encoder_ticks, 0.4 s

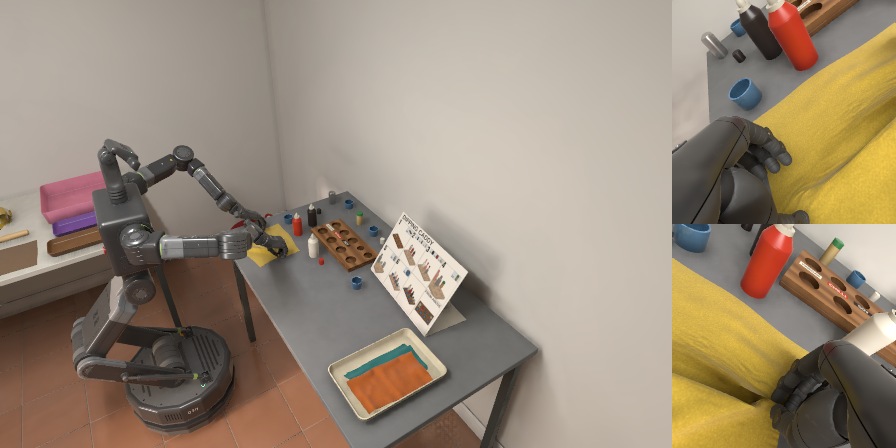R joints 96 32 -120 96 43 -47 92, 560 -117 14, 3 10 -99, 100 2 4, 0, tips 16 44 121, 21 59 124, 4 59 124, -13 58 121, -28 59 109. L joints 98 29 -123 100 42 -48 98, 540 94 16, 2 -10 -99, -100 4 -3, 46, tips 15 -16 124, 21 -77 126, 4 -77 125, -13 -77 122, -28 -80 110. Torso joints 268. Base. Camera 59 -1609 1281, 39 71 -58, 87 -49 -2
3135,2415,688,3144,2535,1514,3097,0,16,44,121,21,59,124,4,59,124,-13,58,121,-28,59,109,3168,2380,648,3182,2528,1503,3163,46,15,-16,124,21,-77,126,4,-77,125,-13,-77,122,-28,-80,110,268,0,0,2048

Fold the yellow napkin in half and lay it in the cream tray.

3133,2414,687,3139,2537,1516,3095,0,16,51,119,20,53,122,5,57,124,-13,57,121,-28,58,109,3158,2377,649,3168,2515,1509,3165,19,16,-35,120,21,-66,124,4,-71,124,-13,-70,122,-28,-72,110,268,0,0,2048
